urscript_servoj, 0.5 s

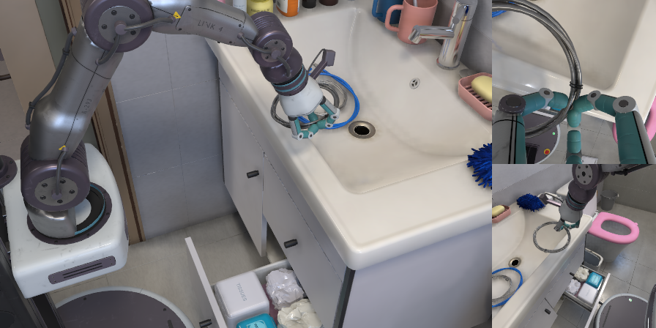R joints 5 22 98 33 91, 515 -38 907, 45 -4 -89, -10 -99 -1, 4, tips 0 -14 110, 5 3 109, -6 3 108. Torso joints 483. Camera 122 -694 1572, 25 66 -71, 93 -37 -1
servoj([0.0851, 0.3899, 1.7085, 0.5788, 1.5919])
rq_move(246)
set_thumb([0.000, -0.014, 0.110])
set_index([0.005, 0.003, 0.109])
set_middle([-0.006, 0.003, 0.108])
set_torso([0.483])

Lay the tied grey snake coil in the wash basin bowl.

servoj([0.0214, 0.8067, 1.1081, 0.7226, 1.6767])
rq_move(255)
set_thumb([0.000, 0.005, 0.094])
set_index([-0.006, -0.012, 0.090])
set_middle([-0.001, -0.010, 0.103])
